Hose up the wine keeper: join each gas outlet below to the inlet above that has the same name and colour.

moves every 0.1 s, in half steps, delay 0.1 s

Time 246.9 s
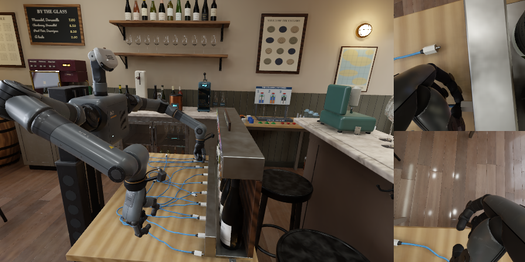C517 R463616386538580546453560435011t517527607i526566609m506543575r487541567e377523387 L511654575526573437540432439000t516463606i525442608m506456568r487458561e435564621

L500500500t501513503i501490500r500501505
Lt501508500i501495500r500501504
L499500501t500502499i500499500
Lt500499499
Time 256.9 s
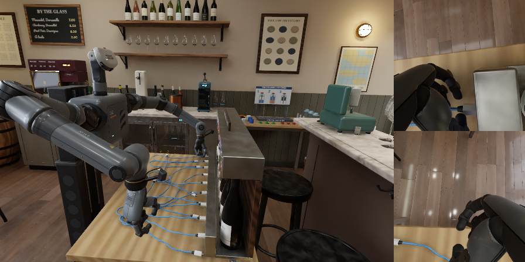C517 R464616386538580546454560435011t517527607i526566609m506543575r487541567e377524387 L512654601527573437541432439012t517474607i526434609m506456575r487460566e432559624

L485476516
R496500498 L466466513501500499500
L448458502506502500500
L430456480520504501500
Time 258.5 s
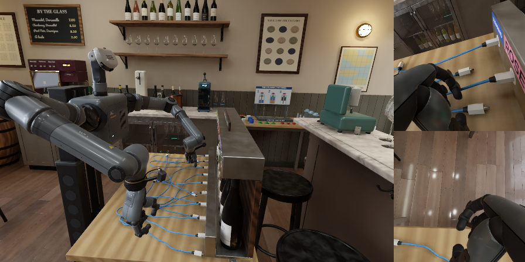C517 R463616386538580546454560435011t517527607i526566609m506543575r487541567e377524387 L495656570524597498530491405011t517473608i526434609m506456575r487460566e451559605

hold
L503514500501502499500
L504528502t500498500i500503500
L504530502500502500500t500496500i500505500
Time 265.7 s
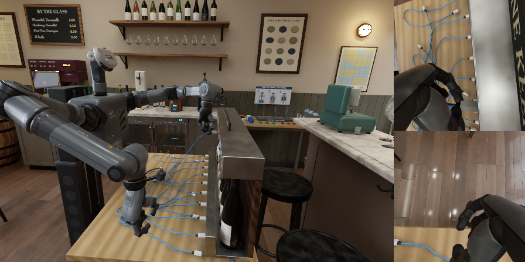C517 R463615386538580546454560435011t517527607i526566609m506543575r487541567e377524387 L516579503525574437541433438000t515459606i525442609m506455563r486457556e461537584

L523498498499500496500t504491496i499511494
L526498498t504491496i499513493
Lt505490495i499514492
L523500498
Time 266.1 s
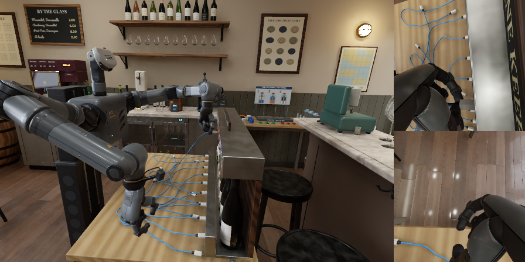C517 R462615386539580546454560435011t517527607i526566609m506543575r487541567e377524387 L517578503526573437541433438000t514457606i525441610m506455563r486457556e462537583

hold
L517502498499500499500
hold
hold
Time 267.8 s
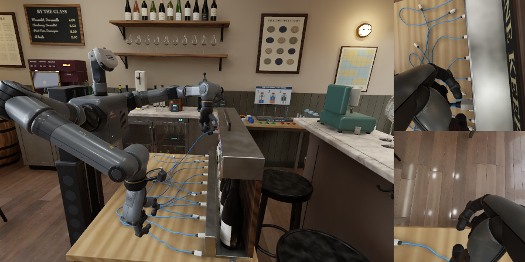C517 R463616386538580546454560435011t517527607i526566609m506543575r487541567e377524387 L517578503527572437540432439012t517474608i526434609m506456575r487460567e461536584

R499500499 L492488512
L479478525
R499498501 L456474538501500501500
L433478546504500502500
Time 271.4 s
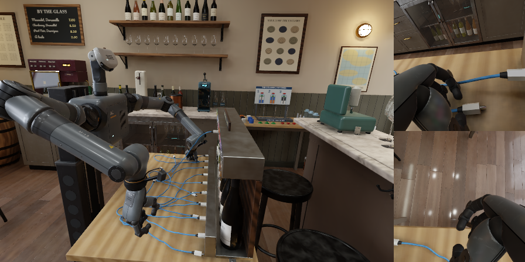C517 R463616386538580546454560435011t517527607i526566609m506543575r487541567e377524387 L495661591524597503549491413009t517472608i525436609m506456575r487460567e445560613

L499510501t500497500i500505500
Lt500498500i500505500
Lt500498500
Lt500498500i500504501
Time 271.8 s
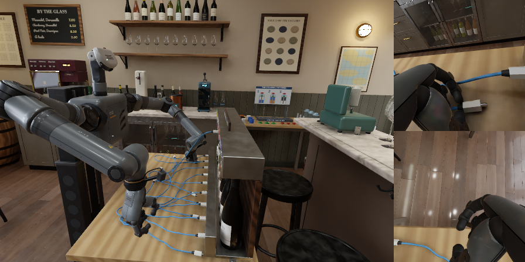C517 R463616386538580546454560435011t517527607i526566609m506543575r487541567e377524387 L495662591524597504549491413002t518468608i525443608m506456575r487460567e445560613

Lt500497500i500504501
Lt500496500i500504501
Lt500499500i500499500
Lt501495498i500504498m500500499r500499499
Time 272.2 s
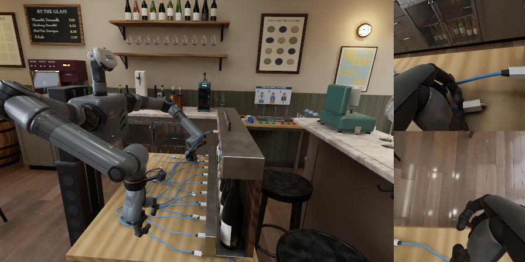C517 R463616386538580546454560435011t517527607i526566609m506543575r487541567e377524387 L495662591524597503549491413000t518466608i525445609m506456575r487460567e445560613

L497504500t501490495i499509494m500500497r500500497
L482496501t502487494i499513493
L462488503m500500497r500500497
L439478505497502500500t502492497i500508496m500500497r500500497
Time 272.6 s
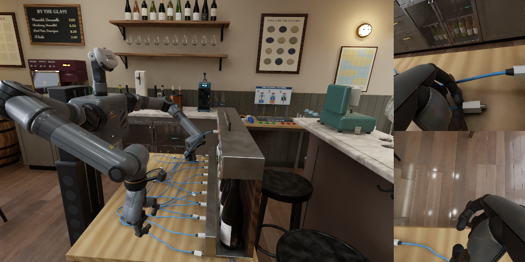C517 R464616386538580546454560435011t517527607i526566609m506543575r487541567e377524387 L491661591524597503549491413000t517465607i524447608m506456572r487460564e443559615

L421468506492502500500t502495498i500505498m500500497r500500497
L408454506489502500500t502494497i500506497m500500497r500500497
L402440503487504498500t502492497i500508496m500500497r500500497
L419418496488504490500t502490496i499509495m500500497
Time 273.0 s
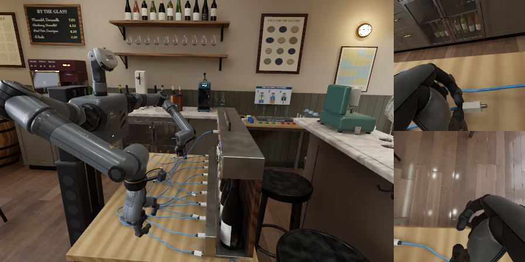C517 R463616386538580546454560435011t517527607i526566609m506543575r487541567e377524387 L472651592526597495547484413000t517465607i524447609m506456568r487460560e429549626

L445396488488500481500t502489495i499510494m500500497r500499497
L477382481488498470500t503487494i499511493m500500497
L501382477490496460500t503486493i499512492m500499498
L514382476489494461500m500499498r500499499
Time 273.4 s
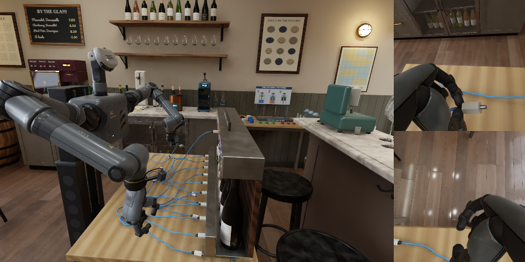C517 R463616386538580546454560435011t517527607i526566609m506543575r487541567e377524387 L466623588550586487541464416000t515464607i524448609m506455564r487459557e410534632

L517380474486496470500
L518380475484500482500i499512492r500499499
L518380475482502492500
L518380475482504498500e451486497
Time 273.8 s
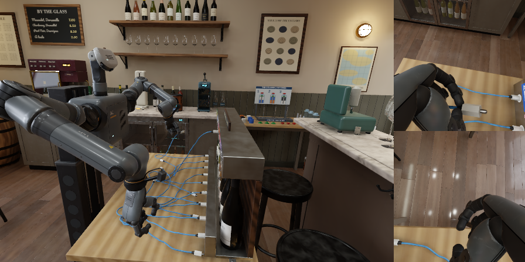C517 R463616386538580546454560435011t517527607i526566609m506543575r487541567e377524387 L470600583559578479537451421000t515464607i524448609m506455563r486458557e395525631

L518378475480504499500e465498500
L518378475479504501500
L518380475480504502500
L522380474482504501500
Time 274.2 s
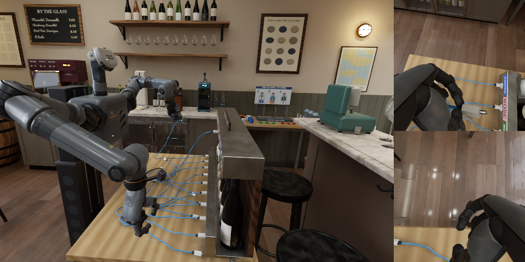C517 R463616386538580546454560435011t517527607i526566609m506543575r487541567e377523387 L474571576558574466535439429000t515464607i524448609m506455563r486458556e390525631

L528384469482504501500
L547424454481506504500
L570474440483508508500
L581526441484518521500
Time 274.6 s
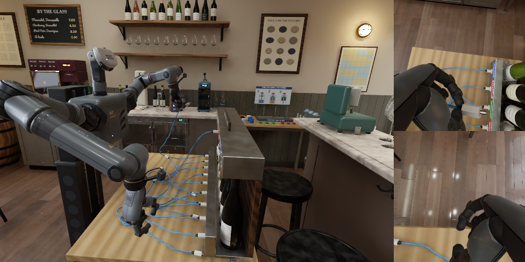C517 R463616386538580546454560435011t517527607i526566609m506543575r487541567e377523387 L485558565552571453535432435000t514464607i524448609m506455563r486458556e405524630

L580564448485528533500
L570578455489530535500
L561574460493526531500
L546560468496518520500
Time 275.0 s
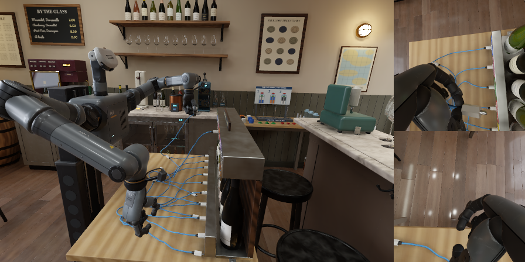C517 R464616386538580546454560435011t517527607i526566609m506543575r487541567e377523387 L497572556526576441538436433000t514464607i524448609m506455563r486458556e428528623

L534546474498508510500
L517524487
Lt504489495i499510494r500499500
Lt504493497i500507496
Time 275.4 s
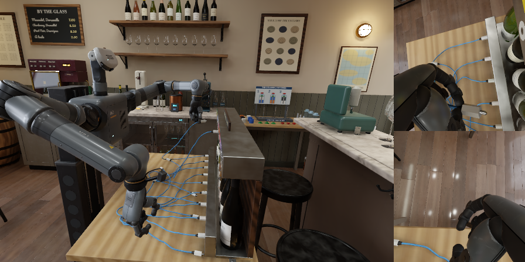C517 R463616386538580546454560435011t517527607i526566609m506543575r487541567e377523387 L502578552520577439538437433000t514464607i524448609m506455563r486457556e435531619

Lt504494498i500506497
hold
hold
hold
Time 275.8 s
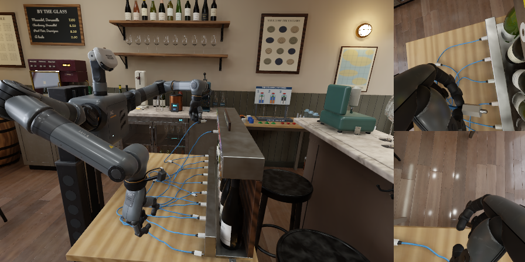C517 R463616386538580546454560435011t517527607i526566609m506543575r487541567e377523387 L502578553520577439538437433000t515465608i524448609m506455563r486457556e434531620

L521504499499498501500
L543508499498496504500e531504477
L555510498497492506500e539506469
L558510495497492506500t503491496i499508495e537506469
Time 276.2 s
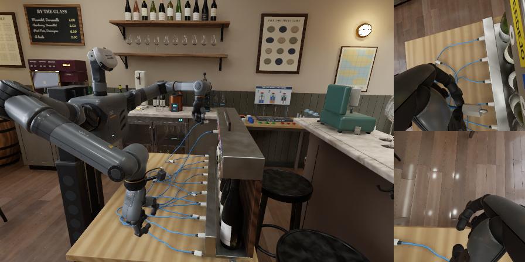C517 R463616386538580546454560435011t517527607i526566609m506543575r487541567e377524387 L509579552520577439542437435000t515465608i524448609m506455563r486457556e440532616

L548510496498494504500t503490495i499509494
L533504497499494501500t503489495i499510494
L521500499t504488494i499511493
L514498501t503492496i499508495
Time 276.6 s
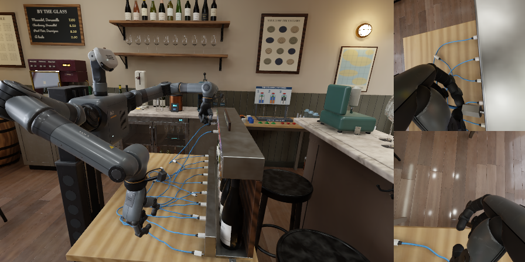C517 R463616386538580546454560435011t517527607i526566609m506543575r487541567e377524387 L518581552521576439546437437000t515464608i524448609m506455563r486457556e445533611

L513496499497500491500t503493497i499506496
L516492496495500486500t504492497i499508496
L520492495496500487500t504491496i499510494
L524494494t504490495i499512493
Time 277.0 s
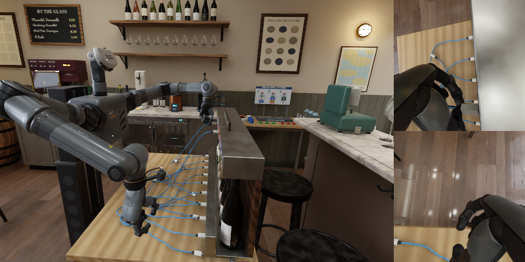C517 R463615386538580546454560435011t517527607i526566609m506543575r487541567e377524387 L520579552526573437541433439000t514462607i525446611m506455563r486457556e444533612

L526496492499500496500t505489495i499513491
L527498491t505489494i499515490
Lt506489494i499516489
R506504497 L519500494t505489494
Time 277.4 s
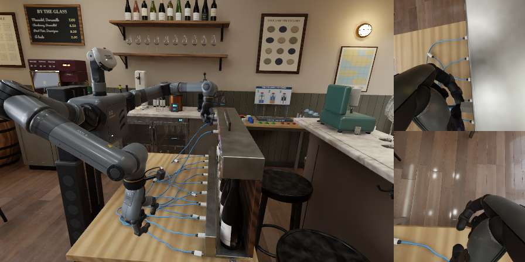C517 R463615386538580546454560435011t517527607i526566609m506543575r487541567e377524387 L521579551527573437541432439000t514461606i525445610m506455563r486457556e445533611

hold
hold
R506504497
hold
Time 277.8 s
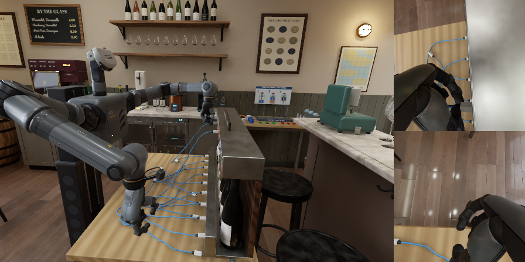C517 R463615386539580546454560435011t517527607i526566609m506543575r487541567e377524387 L521579551527573437541432439000t514461606i525445610m506455563r486457556e445533610

R507504499 L519500494
hold
hold
hold
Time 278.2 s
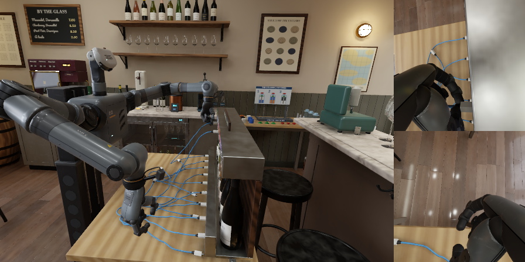C517 R463615386539580546454560435011t517527607i526566609m506543575r487541567e377524387 L521579551527573437541432439000t514461606i525445610m506455563r486457556e445533610

hold
hold
hold
hold
